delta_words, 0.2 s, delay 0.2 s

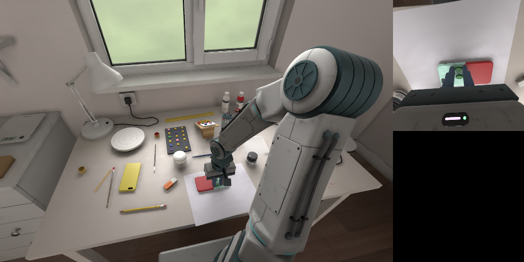R 87 649 392, 0 100 0, -98 0 -22, 19. Base. Head -11 42. Camera 1421, 0 67 74, 100 0 0

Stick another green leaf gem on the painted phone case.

R down 1 tipaway 0 close 9 B500500500
